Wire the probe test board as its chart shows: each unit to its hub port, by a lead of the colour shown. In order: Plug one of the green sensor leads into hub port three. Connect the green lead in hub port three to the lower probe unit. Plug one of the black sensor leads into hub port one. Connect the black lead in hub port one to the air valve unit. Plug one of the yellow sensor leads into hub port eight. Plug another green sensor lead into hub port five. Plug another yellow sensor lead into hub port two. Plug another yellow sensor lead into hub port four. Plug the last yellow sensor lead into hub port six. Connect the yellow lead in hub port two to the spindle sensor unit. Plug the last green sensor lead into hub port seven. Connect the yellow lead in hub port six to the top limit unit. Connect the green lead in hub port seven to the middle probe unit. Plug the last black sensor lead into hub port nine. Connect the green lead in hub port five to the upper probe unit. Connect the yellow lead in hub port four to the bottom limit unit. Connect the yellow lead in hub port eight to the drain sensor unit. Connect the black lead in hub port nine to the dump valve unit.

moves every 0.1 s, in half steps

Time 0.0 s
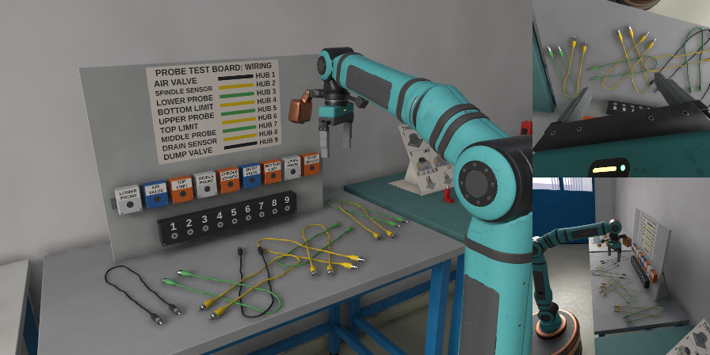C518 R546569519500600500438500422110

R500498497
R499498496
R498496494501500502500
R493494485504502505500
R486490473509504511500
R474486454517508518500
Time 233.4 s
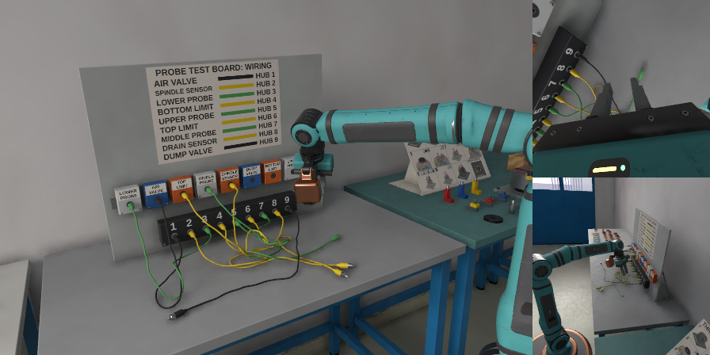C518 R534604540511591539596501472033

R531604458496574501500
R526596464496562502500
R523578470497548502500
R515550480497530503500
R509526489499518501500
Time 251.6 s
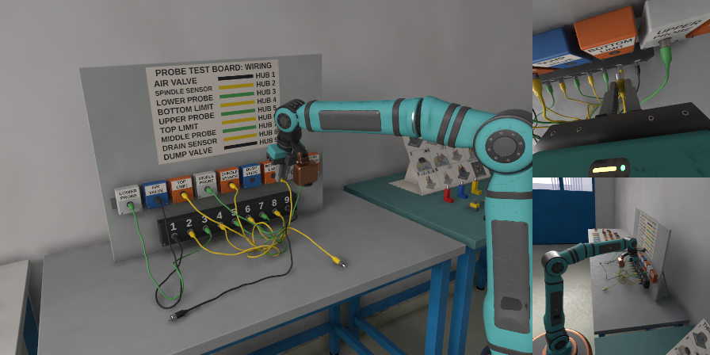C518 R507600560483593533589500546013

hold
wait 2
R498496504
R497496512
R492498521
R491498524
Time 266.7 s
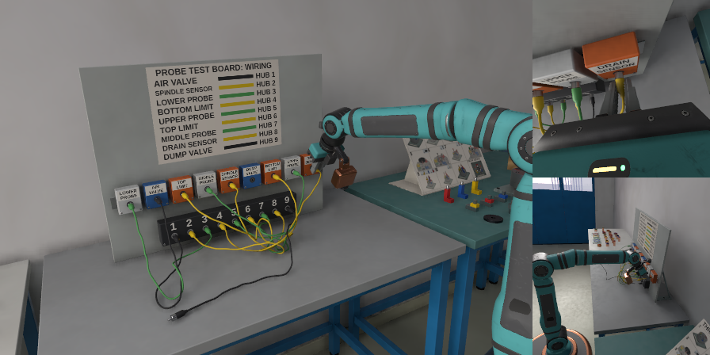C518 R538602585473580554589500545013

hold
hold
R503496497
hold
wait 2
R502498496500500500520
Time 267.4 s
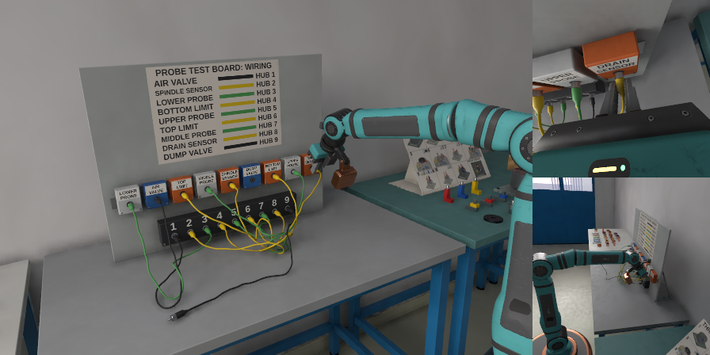C518 R538602585472579555589500546013

R501498498
hold
hold
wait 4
R502496496
R503494495
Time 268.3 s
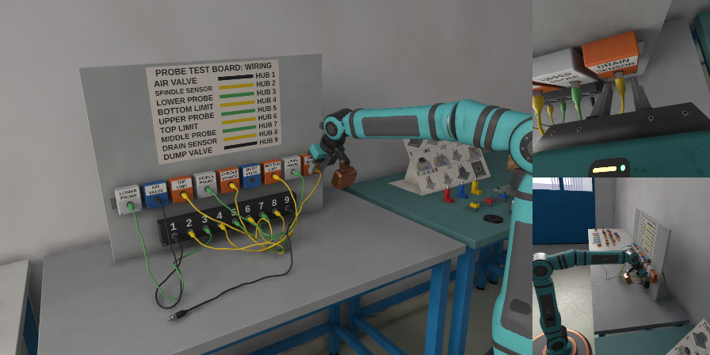C518 R538602585472579555589500546033

R508488488
R512482479
R519474463500502500500
R525468445500504500500
R529468423498512499500
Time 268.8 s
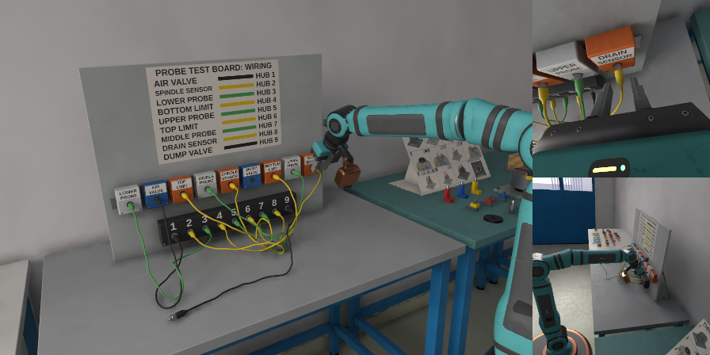C518 R541598580472579555589500545033

R531472402498520499500
R525482387496534498500
R517488380494546498500
R499496384492562497500
R483500390490576499500
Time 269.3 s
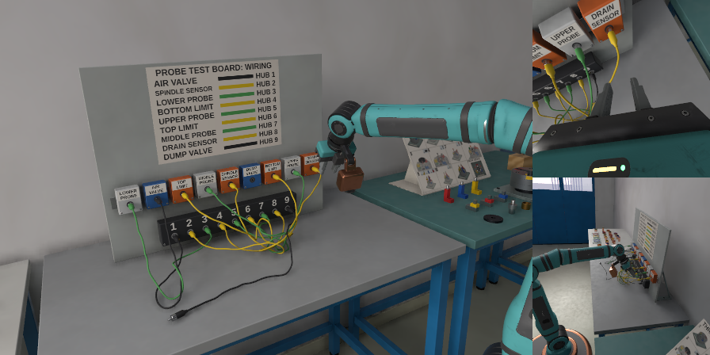C518 R545595558488581558598500520033

R468502399490586500500
R457502404488594501500
R449502406488598503500
R445502405488600503500
R443502404489600504500
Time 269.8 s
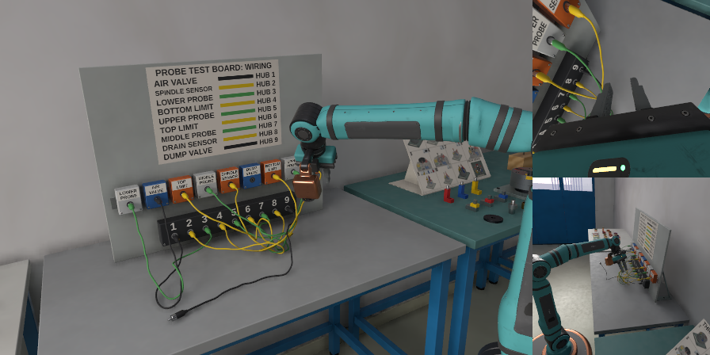C518 R536595537523585547589501455033

R443502404489600506500
R440502403492600509500
R438502401492602508500
R437502401493602510500
R435502401494600511500
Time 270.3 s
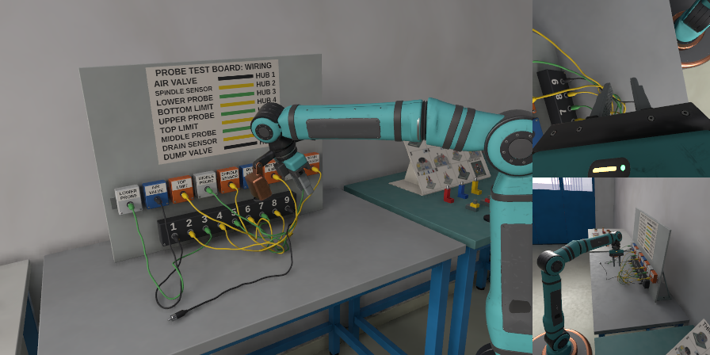C518 R523596517541589518537501407033

R433502402496600511500
R432502402498600512500
R430502404497602510500
R428500406499602506500
R425500409499602504500
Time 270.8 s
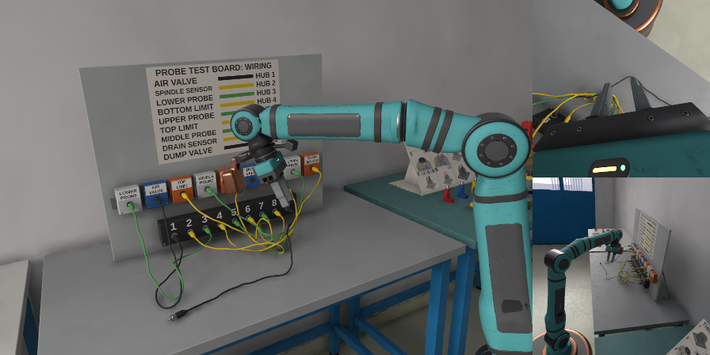C518 R509597497536592488465501406033

R420502413499600503500
R417500421499600503500
R412500432497602502500
R408500440497602503500
R405500448498602503500
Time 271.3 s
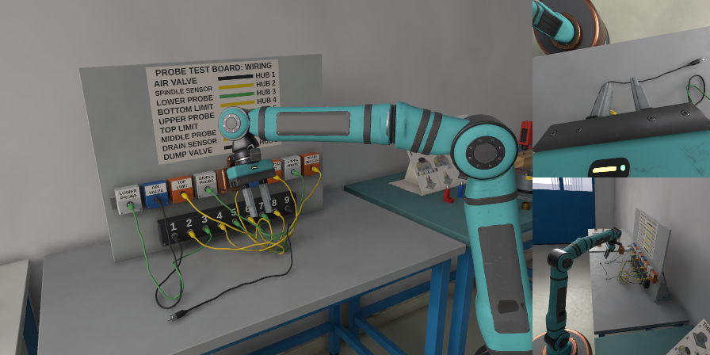C518 R491597481518593468411501453033

R401500451499602502500
R400502457499600502500
R401514461498598502500
R403528466498596504500
R408556469498592504500
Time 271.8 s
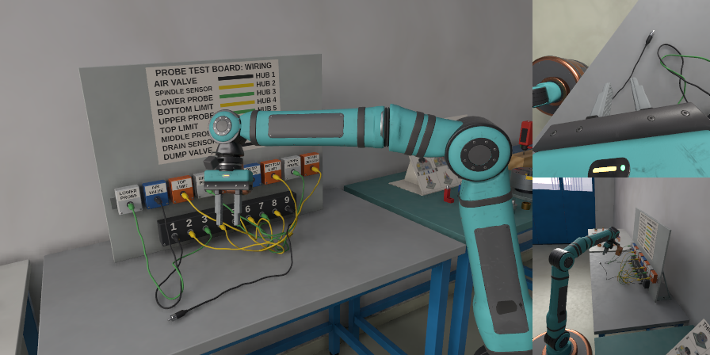C518 R471600472492593464403501523033

R414578473499586504500
R423600476499576503500
R431606479499570503500
R444598484500558503500
R457578487500546503500
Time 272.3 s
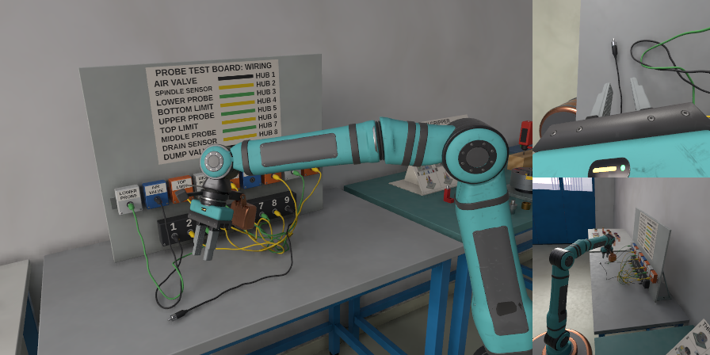C518 R456617467475593473427500568033

R473550494501530501500
R487528497
R496510499500508500500
R500502500
hold
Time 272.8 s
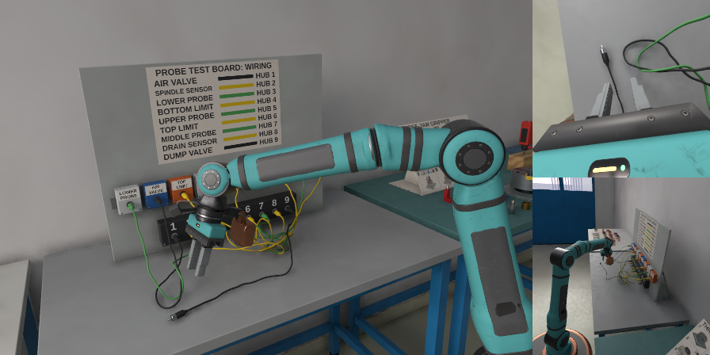C518 R451626465470593478440500580033

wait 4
R503496502
hold
hold
hold
R499504492500498500500
R492514480500496503500
R483532458500494503500
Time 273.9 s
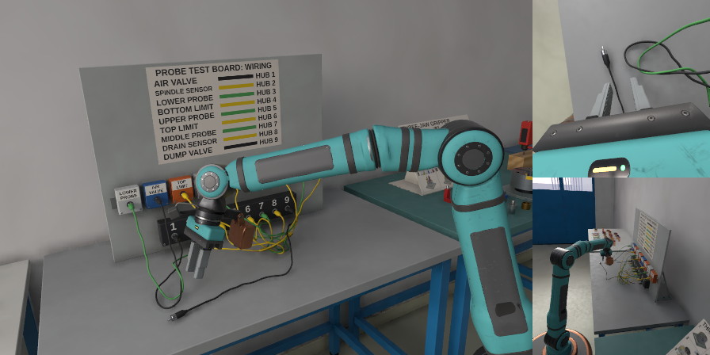C518 R450628464470593477439500579033

R473546441500492500497
R469556430500490500500
R469560432500490500500
R478556447
R486550466499496502500
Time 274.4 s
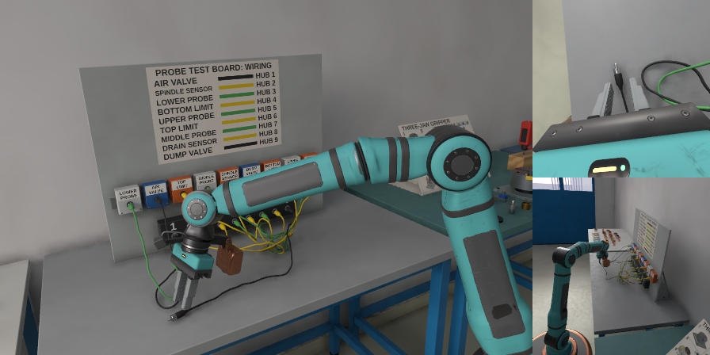C518 R443640451472593476435500576030

R494538482
R501526493
R501514498
hold
hold
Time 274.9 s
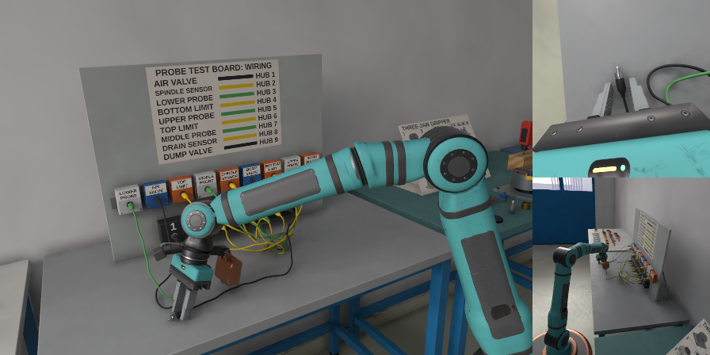C518 R443645450471593475434500575030

R503496500500500500470
hold
hold
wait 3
R502494501
R502490501
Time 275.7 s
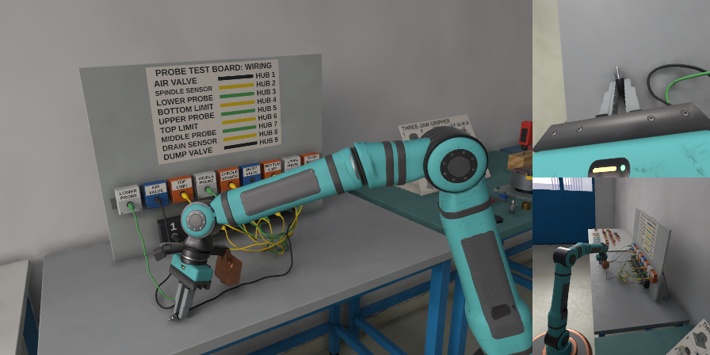C518 R443645449471593475434500575013

R503478503500498500500
R506462502500492500500
R515434507500482500500
R521410513500468500500
R532388521501450499500
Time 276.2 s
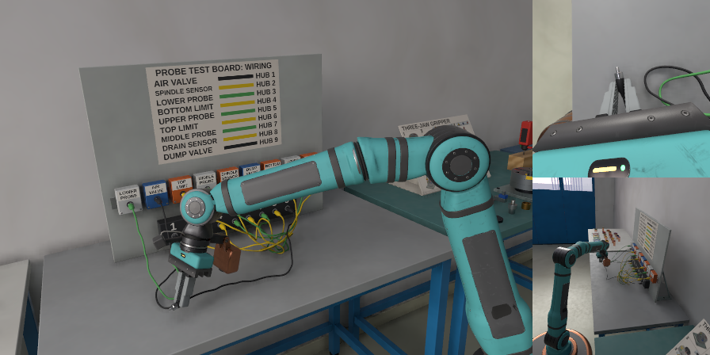C518 R444636451474593473428500569013

R540376528501436499500
R547368533502424499500
R551368535500420500500
R552378537500416500500
R555394540499416498500
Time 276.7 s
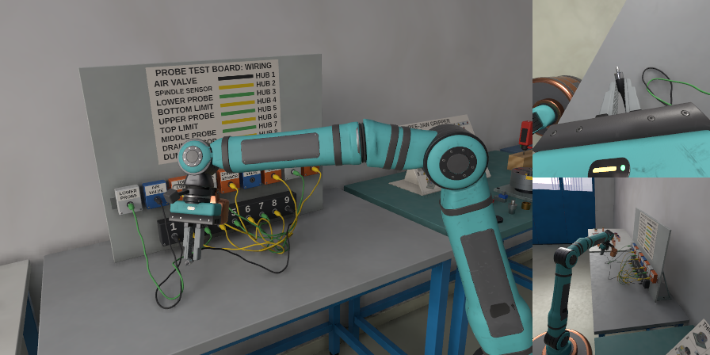C518 R452612456489593466404499529013

R554422541499414498500
R554448543502412498500
R555472543502412498500
R555484545502412500500
R554492547500412500500
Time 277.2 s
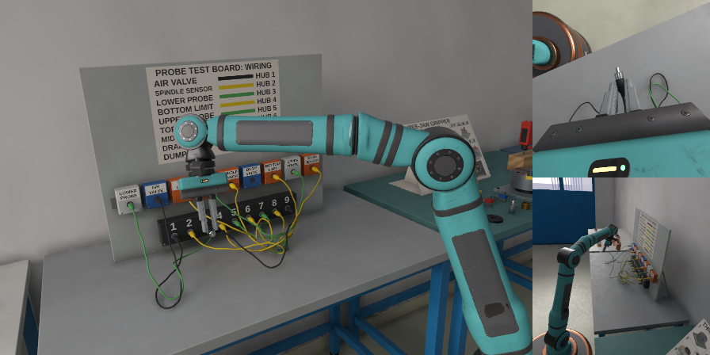C518 R463599465511594467406500467013

R554496549500412500500
R551496553501412498500
R547496557503412500500
R545496560503412500500
R543496563501412502500
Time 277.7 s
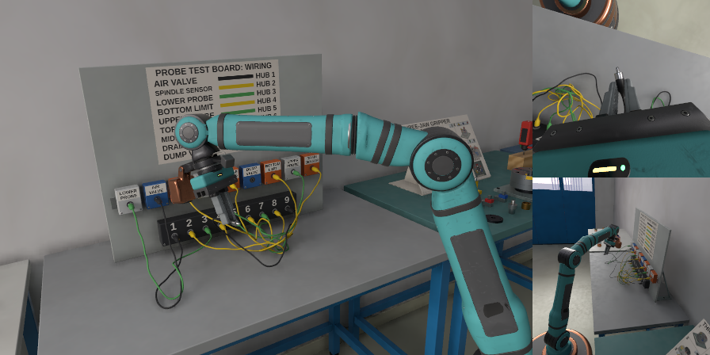C518 R474599477530594482450500413013

R542496566500412500500
R541494567500412500500
R539494568502412499500
R537494567502412500500
R536496567502412498500
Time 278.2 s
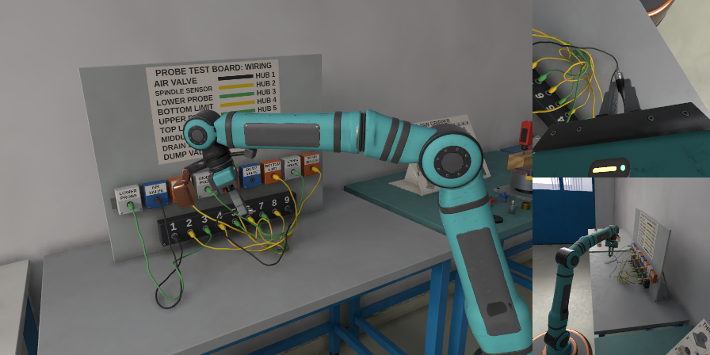C518 R481598490534594502506500400013

R536496566502412498500
R536496568502412499500
R535496566503412499500
R533494567501412498500
R532494566501412498500
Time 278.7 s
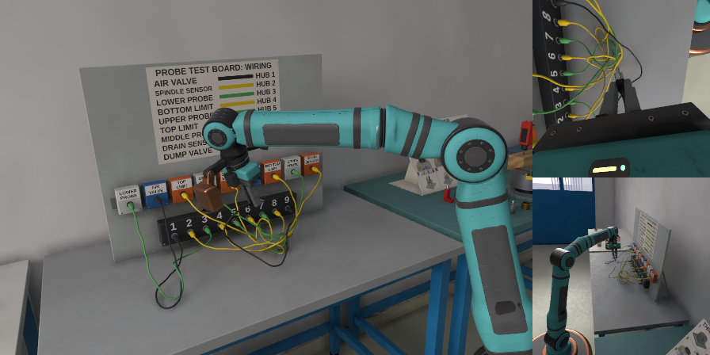C518 R489598505526593525569500428013

R531494564501414499500
R532496562501414502500
R531496563501414502500
R527496565503412501500
R520496573503416501500
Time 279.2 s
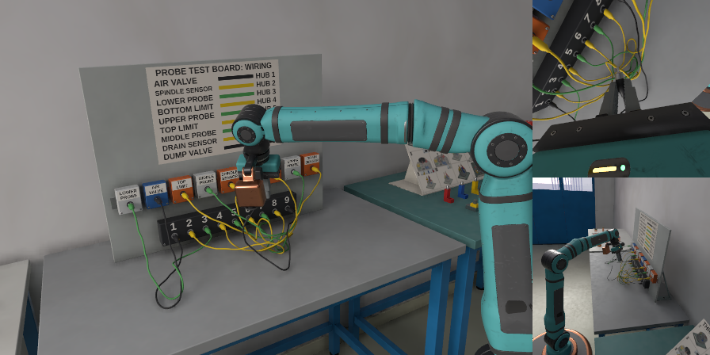C518 R494598517508593535597500477013

R510494586502420500500
R498496600502426500500
R488498612502434500500
R480504610502448500500
R475506601502460501500
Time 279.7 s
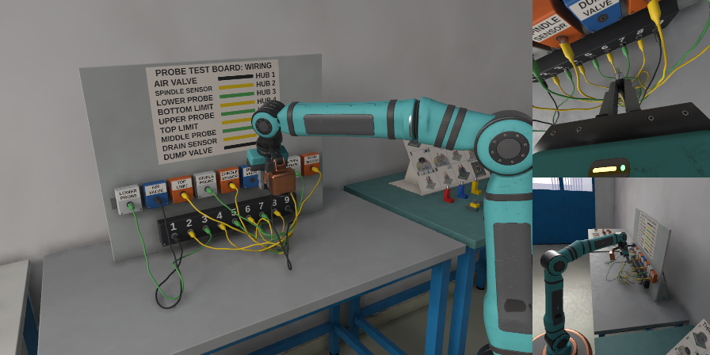C518 R494598539487593534594500535013

R477510577502476501500
R482512553502488501500
R490506531
R496504514
hold
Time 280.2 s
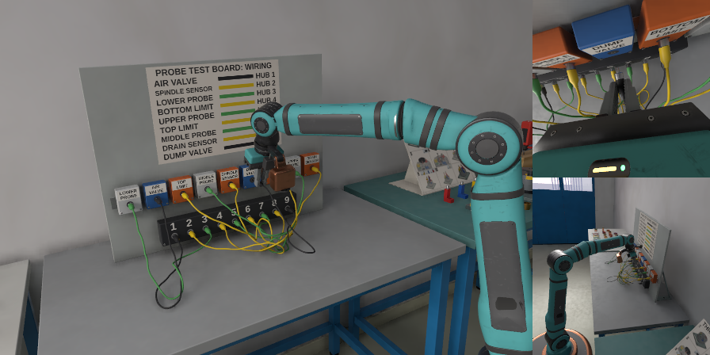C518 R490600551483593533589500545013

R500498500
hold
hold
hold
hold
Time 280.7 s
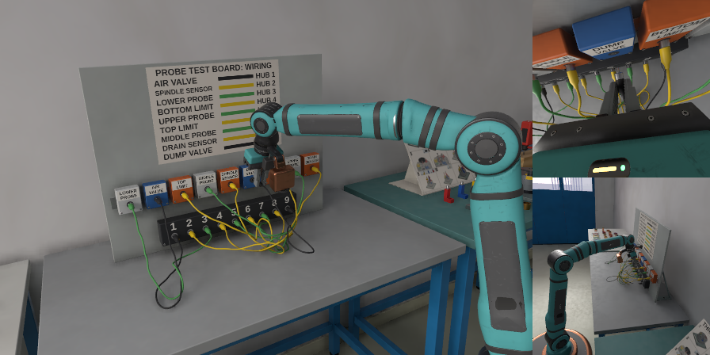C518 R490600551483593534589500545013

hold
R502498496
hold
hold
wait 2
R499496506500498500500
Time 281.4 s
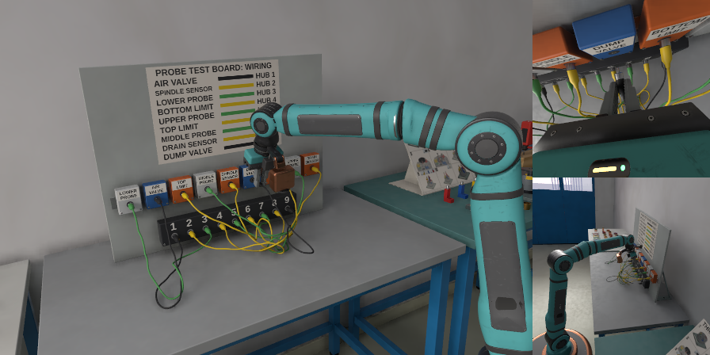C518 R490600551483593534589500545013

R497496512
R491498520
R489498523
R489498523
R490498522
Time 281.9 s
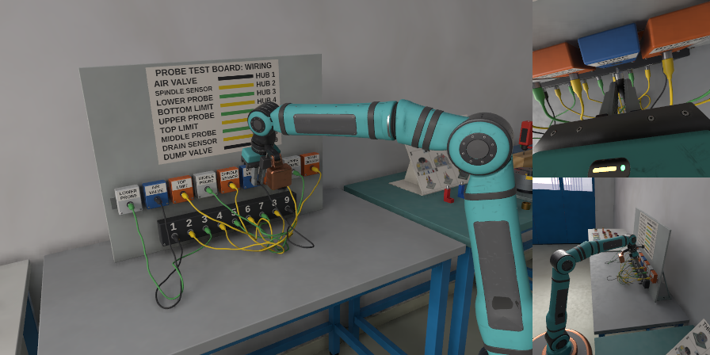C518 R488600555483593533589500546013

R492498521
R492496521
R490498520
R491498518
R491498514503500504500
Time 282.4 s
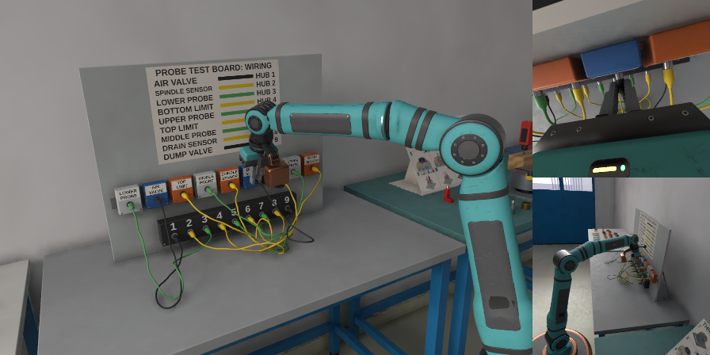C518 R486600558484593532589500546013

hold
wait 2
R499498502
R504498497
hold
R504496497
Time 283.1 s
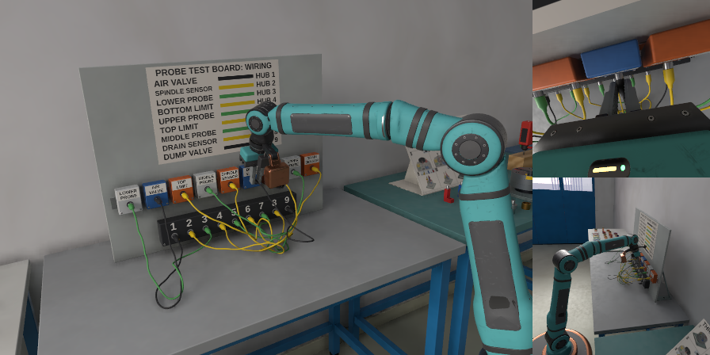C518 R486600558483593533589500546013

hold
hold
hold
R503496499500500500520
R502498501
hold
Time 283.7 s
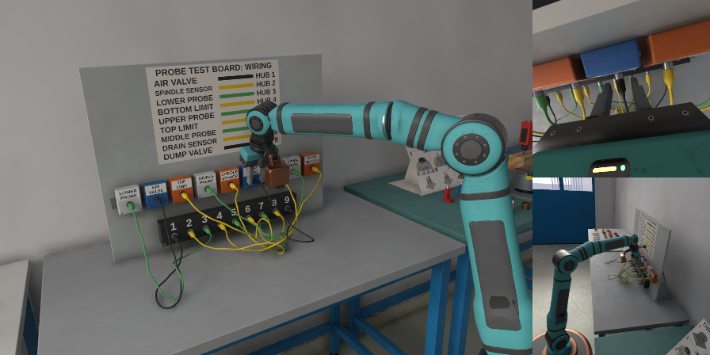C518 R487600558483593533589500546033

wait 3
R502496496
R503494495
R507488490
R510482483500500500503
R518472467
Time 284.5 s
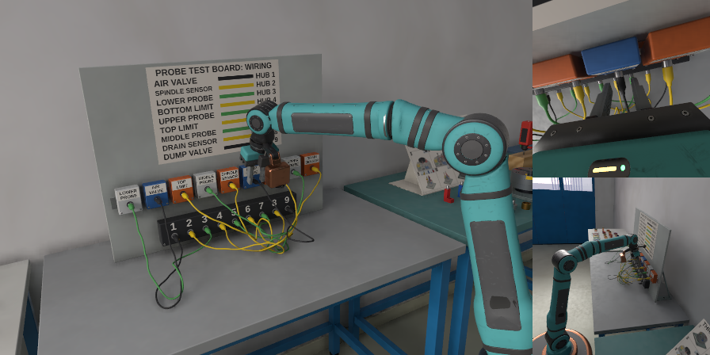C518 R487600557483593533589500546033

R523464451500498500512
R529452436500494500500
R530444425500490500524
R526436417498484499500
R522434410496478498526
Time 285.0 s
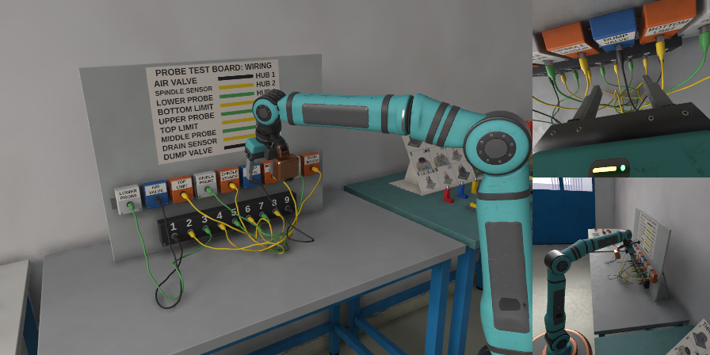C518 R492590544481593532587500550072

R519432408496474498500
R516434410497474498515
R514440423497478498500
R511452439497482498500
R507470460
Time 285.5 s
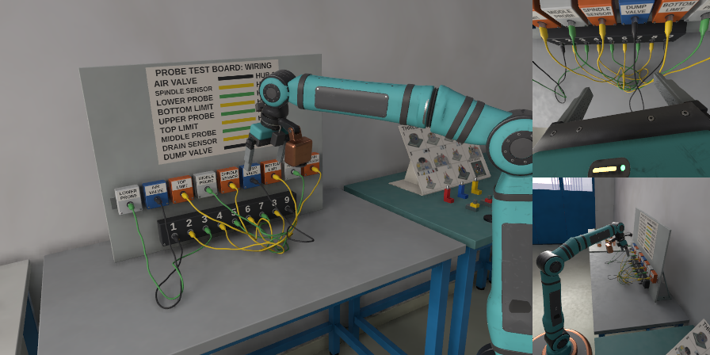C518 R495578528478594527578500563108

R506482477498494499500
hold
hold
hold
hold
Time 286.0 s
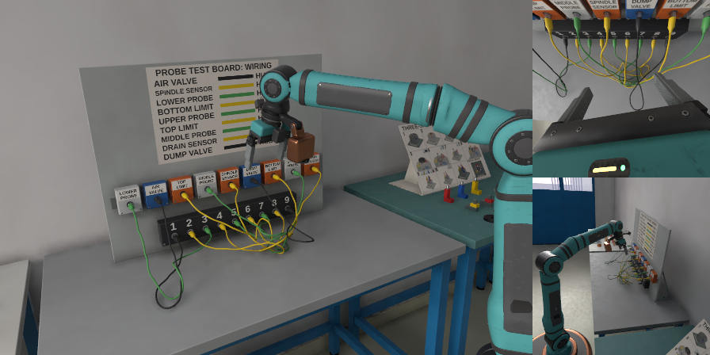C518 R495575524478594526575500566108

hold
hold
hold
hold
hold
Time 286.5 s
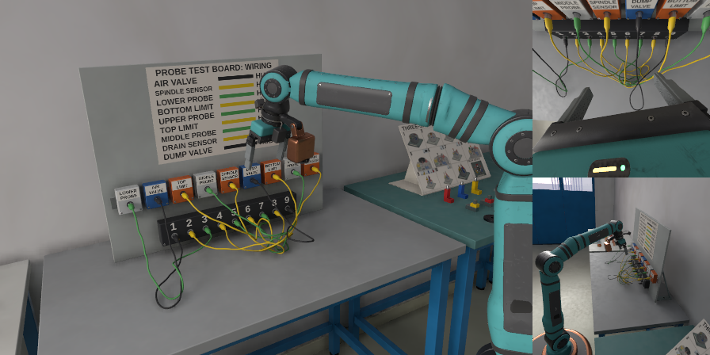C518 R495575524478594526575500566108

done
